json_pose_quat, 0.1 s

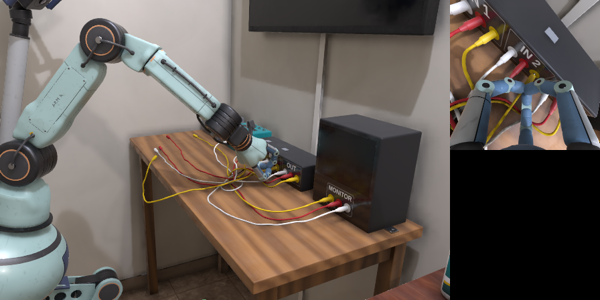R 626 -176 35, 70 18 -69, 30 -95 5, 0, tips 0 -8 133, 5 3 131, -7 7 135. Base. Camera 45 -1046 436, 42 85 -31, 90 -44 1
{"arm": {"position": [0.626, -0.176, 0.035], "rotation": [0.037, -0.908, -0.147, -0.391], "gripper": 0.000, "thumb": [0.000, -0.008, 0.133], "index": [0.005, 0.003, 0.131], "middle": [-0.007, 0.007, 0.135]}, "base": [0.000, 0.000, 0.000]}

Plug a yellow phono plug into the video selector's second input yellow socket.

{"arm": {"position": [0.638, -0.174, 0.034], "rotation": [0.038, -0.907, -0.148, -0.392], "gripper": 0.022, "thumb": [0.000, 0.014, 0.113], "index": [-0.018, -0.010, 0.106], "middle": [0.020, -0.012, 0.102]}}
